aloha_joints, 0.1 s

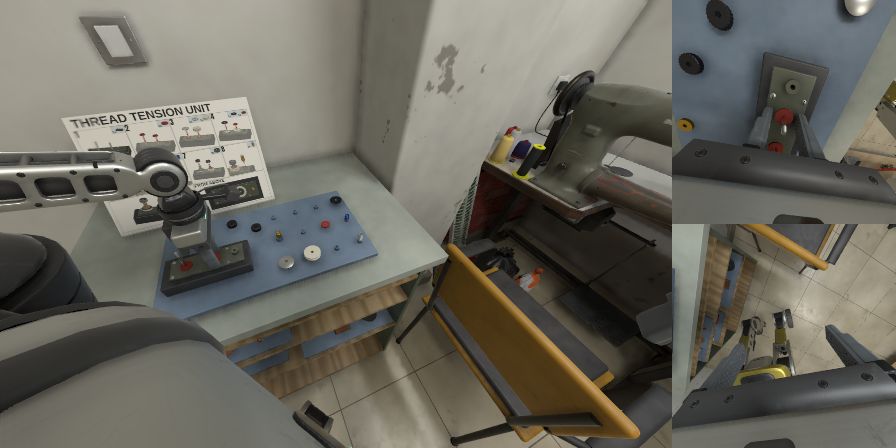R joints 131 57 -96 129 -55 98 -106, 282 -192 295, 0 0 -100, 0 -100 0, 110. L joints 75 109 -93 130 83 -73 -17, 238 426 62, 0 0 -100, -62 -78 1, 33. Torso joints 434. Base. Head 30 45. Camera 111 41 459, 61 35 -71, 50 -87 0
[1.302, 1.899, -1.625, 2.260, 1.443, -1.279, -0.296, 0.30, 2.284, 0.988, -1.672, 2.255, -0.953, 1.706, -1.853, 1.00, 0.434, 0.000, 0.000, 0.000, 0.521, 0.783]

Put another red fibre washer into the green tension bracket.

[1.308, 1.905, -1.611, 2.265, 1.455, -1.295, -0.300, 0.35, 2.284, 0.989, -1.672, 2.255, -0.953, 1.706, -1.853, 1.00, 0.434, 0.000, 0.000, 0.000, 0.521, 0.783]
